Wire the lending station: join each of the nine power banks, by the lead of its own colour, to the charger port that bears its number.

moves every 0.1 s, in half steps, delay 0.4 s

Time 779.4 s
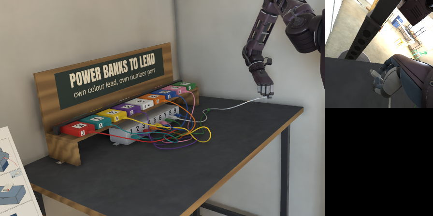C517 R598604588500600500530500404003t514528590i515548592m505538552r491535548l482535543e610503586

R501488504500462500500
R501486504500462500500
R501486504500464500500
R501488504502462500500
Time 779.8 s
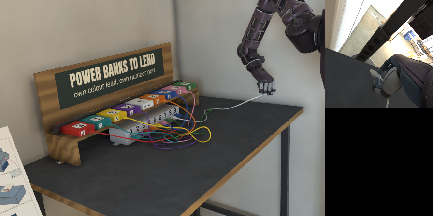C517 R598602590500600500555500416003t515528590i515548592m505538552r491535548l482535543e606500585

R501488504502462500500e495490495
R501488504500464500500
R501486504500462500500
R501488504500462500500
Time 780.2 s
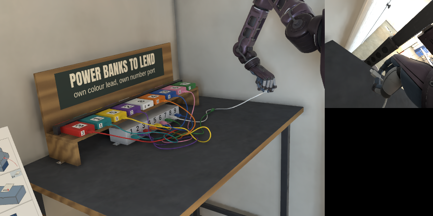C517 R598599591500600500576500435003t515528590i515548592m505538552r491535548l482535543e602497583

R501488504500462500500
R501488504500464500500
R501486504500464500500
R501486504502462500500
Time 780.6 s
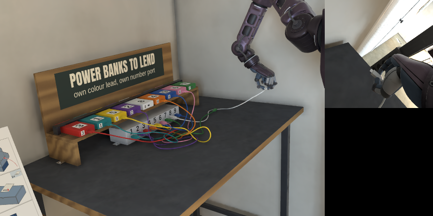C517 R598596593500600500591500459003t515528590i515548592m505538552r491535548l482535543e602495581

R501488504502462500500
R499488504500462500500
R501486504500462500500e507488491
R501488504500464500500
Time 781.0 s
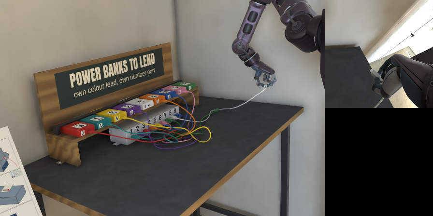C517 R599594594500600500599500485003t515528590i515548592m505538552r491535548l482535543e601491579

R501488504500464500500
R501488504500462500500
R500488502500464500500
R500488502502470500500
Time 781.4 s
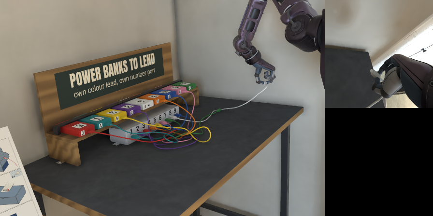C517 R599592596500600500599500514003t515528590i515548592m505538552r491535548l482535543e601488577

R500490502502476500500
R500494500500484500500
R500498500500492500500
R500498498
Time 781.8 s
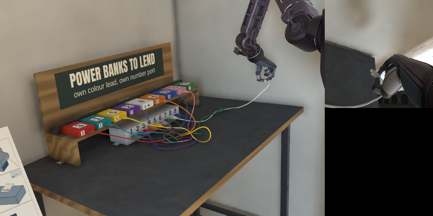C517 R599589597500600500592500539003t515528590i515548592m505538552r491535548l482535543e602484574

hold
hold
hold
hold
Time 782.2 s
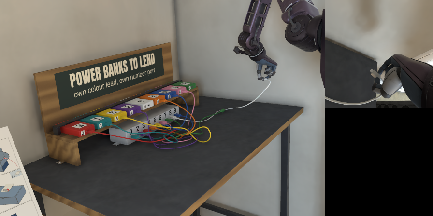C517 R599588598500600500587500549003t515528590i515548592m505538552r491535548l482535543e602483573

hold
B502500503
B508498514
B516496530
R493500495 B525495545
B532494557
B536494565
